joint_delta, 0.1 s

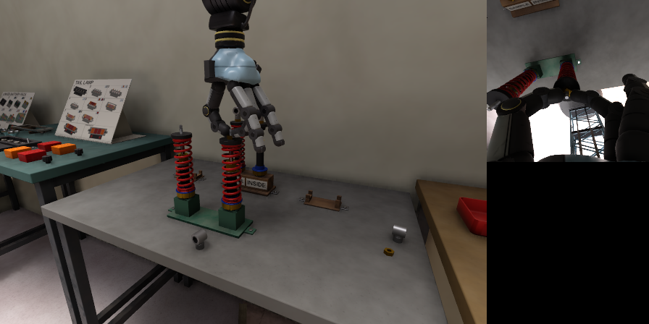R joints -16 26 -22 115 15 41 95, 640 -17 234, 0 0 -100, -33 -94 0, 9, tips 0 -19 158, 30 104 172, 0 14 160, -30 101 173. Torso joints 509. Camera 141 -244 343, 89 35 -30, 37 -93 0

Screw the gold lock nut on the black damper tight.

R450512440499537511699491t500511494i500494503m500483491r500496502
